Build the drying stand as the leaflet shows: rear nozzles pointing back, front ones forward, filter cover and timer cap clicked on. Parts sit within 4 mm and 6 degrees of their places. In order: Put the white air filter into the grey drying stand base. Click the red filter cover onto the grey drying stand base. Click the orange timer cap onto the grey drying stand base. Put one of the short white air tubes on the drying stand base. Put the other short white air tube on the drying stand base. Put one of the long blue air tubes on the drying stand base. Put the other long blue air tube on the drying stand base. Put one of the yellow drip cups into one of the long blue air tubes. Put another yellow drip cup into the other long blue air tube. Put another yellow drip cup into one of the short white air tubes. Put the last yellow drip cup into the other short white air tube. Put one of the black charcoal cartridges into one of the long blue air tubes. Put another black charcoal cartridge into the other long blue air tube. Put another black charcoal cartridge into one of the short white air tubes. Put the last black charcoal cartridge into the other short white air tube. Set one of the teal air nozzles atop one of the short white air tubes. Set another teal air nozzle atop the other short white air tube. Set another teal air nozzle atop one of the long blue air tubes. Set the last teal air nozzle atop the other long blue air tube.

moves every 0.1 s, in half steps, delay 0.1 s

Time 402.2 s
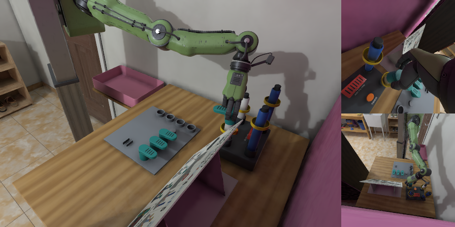C537 R556609398502600509459509409050t515514625i524579625m506579625r490542559e496560444

R500498500
R500488500r500499504
R500474500i499500500
R500460500
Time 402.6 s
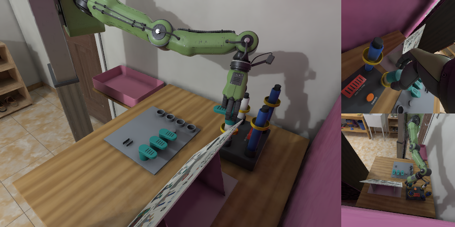C537 R556609398502600509459509409052t515513625i524580625m506580625r490541565e496560444

R499454502501500498500e497492490
R499458502e497498490
R497472500
R500480497
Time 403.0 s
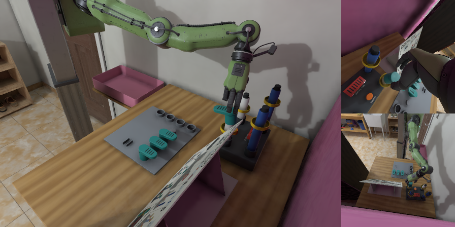C537 R556601398503599509460510409052t515513625i523580625m506580625r490540566e495559443

R500494500500500500500
hold
hold
hold
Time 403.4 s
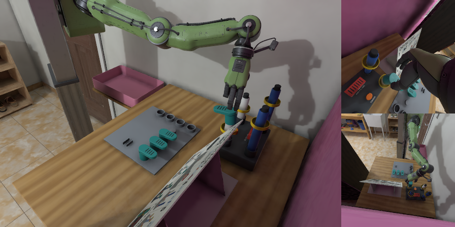C537 R556598398504599510460510409052t515513625i523580625m506580625r490540566e495558442

hold
R500502500
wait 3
R499496502
R499484502e500486500
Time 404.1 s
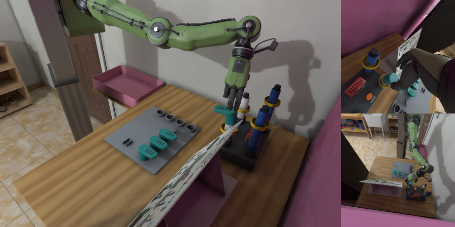C537 R556599398504599509460510409052t515513625i523580625m506580625r490540566e495558442

R500472500e500472500
R500470500e500468500
R499484502e500482500
hold
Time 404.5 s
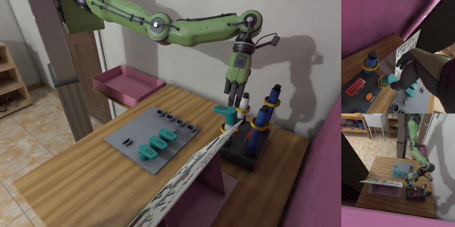C537 R556594398504599509460510409052t515513625i523580625m506580625r490540566e495554442

hold
hold
R500498500
hold
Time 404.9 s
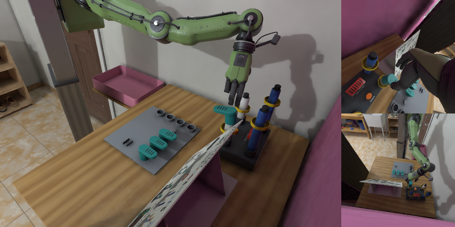C537 R556594398503599510460510409052t515513625i523580625m506580625r490540566e495553442

R500498500496500499500
R500500500493502500500
R501504498490504497500
R500504500485504496500
